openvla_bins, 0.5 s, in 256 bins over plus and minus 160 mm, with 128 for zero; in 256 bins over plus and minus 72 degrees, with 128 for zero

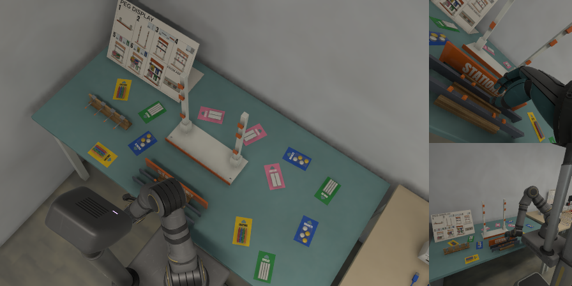R -191 189 1669, 7 22 97, 68 -73 12, 17, tips 13 24 105, 20 54 105, 5 54 105. Base. Camera 2453, 4 -43 -90

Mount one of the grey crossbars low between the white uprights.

125 133 134 124 126 123 54 128 128 128 128 128 128 128 128 128 128 128 128
